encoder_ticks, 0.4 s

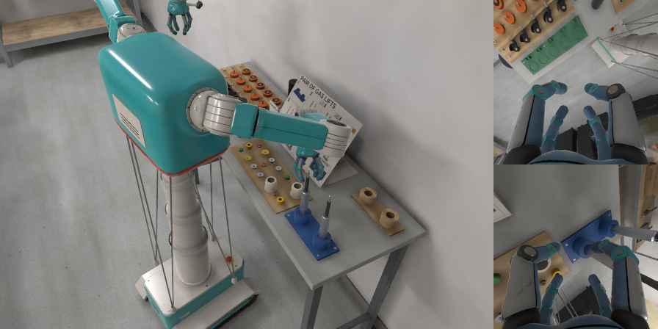R joints 60 51 -84 100 -106 101 54, 355 -336 127, -29 -47 -84, -93 -8 36, 64, tips 0 -38 123, 39 0 123, 0 39 123, -39 0 123. L joints 79 106 -59 126 -65 95 -48, 306 402 438, 0 0 -100, 0 -100 0, 40, tips 0 27 123, 26 0 123, 0 -26 123, -27 0 123. Torso joints 585. Base. Camera -445 -1003 1120, 45 58 -67, 79 -62 -1
2731,2629,1095,3189,844,3200,2665,64,0,-38,123,39,0,123,0,39,123,-39,0,123,2949,3253,1381,3484,1313,3132,1499,40,0,27,123,26,0,123,0,-26,123,-27,0,123,585,0,0,2048

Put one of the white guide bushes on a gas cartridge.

2758,2488,1005,3090,851,3199,2658,64,0,-39,123,39,0,123,0,39,123,-39,0,123,2950,3252,1381,3484,1314,3134,1500,40,0,27,123,27,0,123,0,-26,123,-26,0,123,585,0,0,2048
